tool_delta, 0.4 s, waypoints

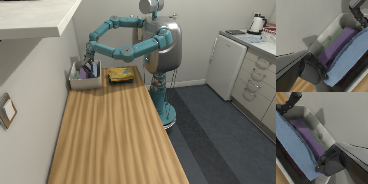R -428 654 1466, 22 97 8, -91 24 -35, 3, tips 15 33 125, 21 52 126, 3 51 126. L -383 645 1247, 29 96 3, 95 -29 9, 0, tips 14 -34 125, 21 -49 125, 4 -50 127. Base. Camera 772, 0 56 83, 100 0 0

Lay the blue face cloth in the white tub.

R498522513496500500497t506545476i496472484m502484490 L496475513507500500499t507457478i497527484m502516490
